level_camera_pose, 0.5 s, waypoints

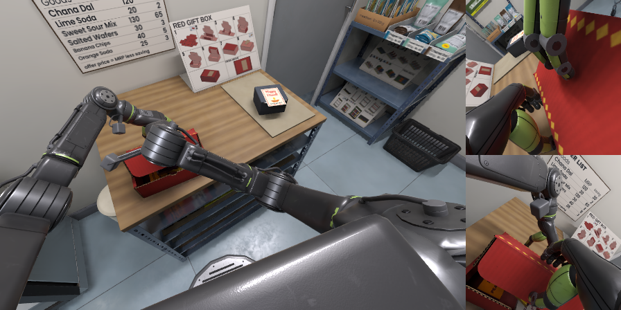R -205 438 338, -10 98 19, -44 -21 87, 61, tips 15 8 124, 21 84 125, 4 84 125, -13 85 122, -28 87 109. L -255 522 447, 2 100 -3, -88 1 -48, 58, tips 15 -10 124, 21 -83 126, 4 -84 125, -12 -84 121, -28 -86 109. Base. Head -20 54. Camera 1431, 0 81 59, 100 0 0
R449609334490598519456479587061t500500500i500500500m500500500r500500500l500500500 L436630362502600497412501452058t500500500i500500500m500500500r500500500l500500500 B500500500 E500500

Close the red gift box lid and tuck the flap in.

R450616333485595528458469585047t501504500 L436630362502600497412501452059i500500499r500499500
